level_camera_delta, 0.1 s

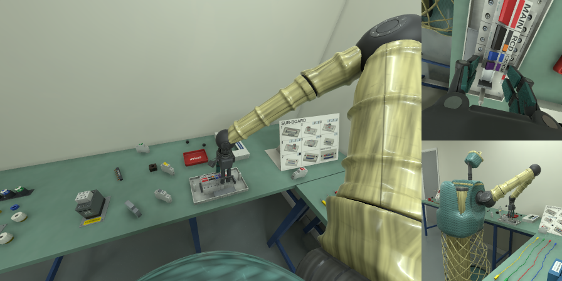R 63 592 460, 0 100 0, -27 0 96, 60. Base. Camera 675, 0 62 78, 100 0 0

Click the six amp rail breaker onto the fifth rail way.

R498466500501499500500 B500500500
